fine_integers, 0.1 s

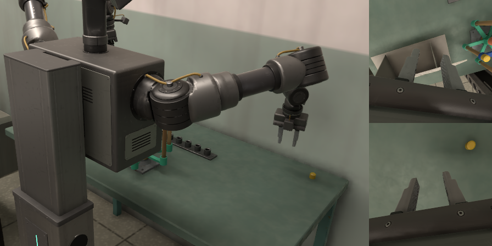R 649 -339 145, 20 6 -98, 26 -97 0, 42. L 441 371 348, 15 -9 -98, -50 -87 0, 38. Base. Camera -628 -824 766, 73 55 -40, 62 -78 6
64903,-33873,14493,-30669,-4049,-3184,4180,44128,37128,34794,29817,-7919,2630,3759,0,0,0

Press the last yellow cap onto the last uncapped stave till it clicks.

67394,-39228,12538,-31021,-1855,-3230,4180,44143,37128,34775,29822,-7920,2621,3759,7,0,1
